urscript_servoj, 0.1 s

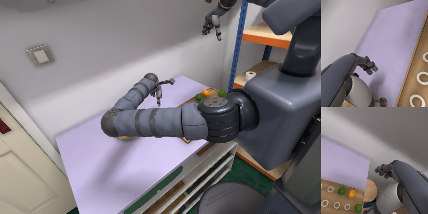R joints 118 27 -76 99 -96 101 -109, 500 -60 453, 0 0 -100, 100 0 0, 96, tips 15 -12 123, 21 106 124, 4 106 125, -13 107 122, -28 104 102. L joints 74 57 -80 104 64 -55 28, 578 225 125, 0 0 -100, -92 40 0, 61, tips 15 -9 124, 24 -85 126, 6 -85 125, -10 -41 65, -22 -40 59. Torso joints 660. Base. Camera -197 464 706, 75 -23 -62, -38 -92 -11
servoj([2.0631, 0.4636, -1.3201, 1.7240, -1.6810, 1.7705, -1.9096]) # right
rq_move(0) # right
set_thumb([0.015, -0.012, 0.123]) # right
set_index([0.021, 0.106, 0.124]) # right
set_middle([0.004, 0.106, 0.125]) # right
set_ring([-0.013, 0.107, 0.122]) # right
set_little([-0.028, 0.104, 0.102]) # right
servoj([1.2907, 0.9937, -1.3942, 1.8150, 1.1216, -0.9616, 0.4885]) # left
rq_move(93) # left
set_thumb([0.015, -0.009, 0.124]) # left
set_index([0.024, -0.085, 0.126]) # left
set_middle([0.006, -0.085, 0.125]) # left
set_ring([-0.010, -0.041, 0.065]) # left
set_little([-0.022, -0.040, 0.059]) # left
set_torso([0.660])
set_base([0.000, 0.000, 0.0000])

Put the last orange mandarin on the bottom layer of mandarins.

servoj([1.2875, 0.8589, -1.3905, 1.8185, 1.0193, -1.0323, 0.6370]) # left
set_middle([0.006, -0.084, 0.125]) # left
set_little([-0.021, -0.039, 0.059]) # left
set_base([0.000, 0.000, -0.0003])
